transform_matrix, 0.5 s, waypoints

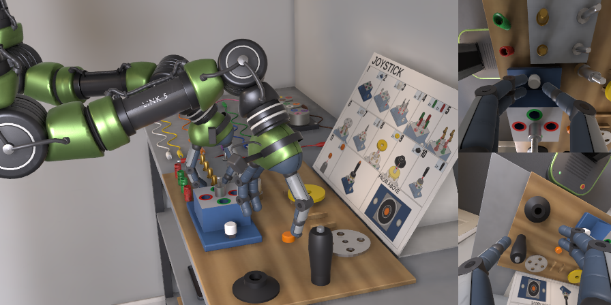R 518 -279 141, -3 6 -100, -50 86 7, 76, tips 0 -47 146, 12 46 147, -12 46 147. L 484 35 66, -3 0 -100, 99 -12 -3, 24, tips 0 21 145, 12 -20 146, -12 -20 146. Base. Camera 272 -1111 601, 20 91 -37, 97 -23 -6
right matrix: -0.867 -0.497 -0.035 0.518 -0.498 0.865 0.061 -0.279 0.000 0.070 -0.998 0.141; gripper: 0.076; thumb: 0.000 -0.047 0.146; index: 0.012 0.046 0.147; middle: -0.012 0.046 0.147
left matrix: 0.123 0.992 -0.025 0.484 0.992 -0.123 0.000 0.035 -0.004 -0.025 -1.000 0.066; gripper: 0.024; thumb: 0.000 0.021 0.145; index: 0.012 -0.020 0.146; middle: -0.012 -0.020 0.146
base: 0.000 0.000 0.000

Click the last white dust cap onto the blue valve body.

right matrix: -0.867 -0.497 -0.035 0.518 -0.498 0.865 0.060 -0.279 0.000 0.070 -0.998 0.141; gripper: 0.077; thumb: 0.000 -0.048 0.145; index: 0.012 0.047 0.147
left matrix: 0.123 0.992 -0.034 0.484 0.992 -0.123 0.003 0.035 -0.002 -0.034 -0.999 0.070; gripper: 0.016; thumb: 0.000 0.017 0.145; index: 0.012 -0.015 0.147; middle: -0.012 -0.016 0.146
base: 0.001 0.000 0.000
